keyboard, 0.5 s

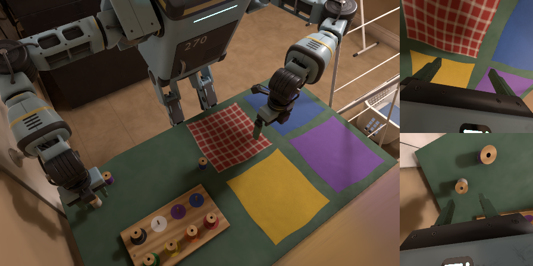R -322 768 298, 1 100 0, 81 0 59, 57. L 240 722 537, 0 100 0, 82 0 57, 110. Base. Camera 1645, 0 81 58, 100 0 0

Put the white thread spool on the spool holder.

R> a15 f47 w11 x6
